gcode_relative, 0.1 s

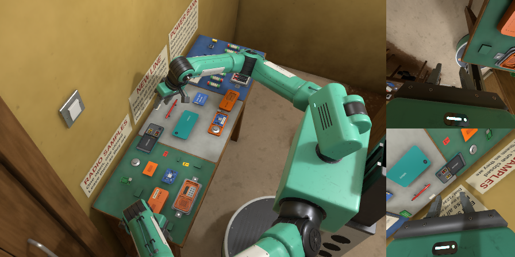R 677 -111 185, 37 18 -91, 39 86 34, 46. L 440 367 81, -38 4 -92, 0 -100 -4, 46. Base. Camera 232 625 1240, 22 -52 -82, -92 -39 0

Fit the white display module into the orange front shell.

T1 G91 G1 X11.5 Y-13.7 Z-14.9 A-3.5 B-1.4 C3.4 S45.9
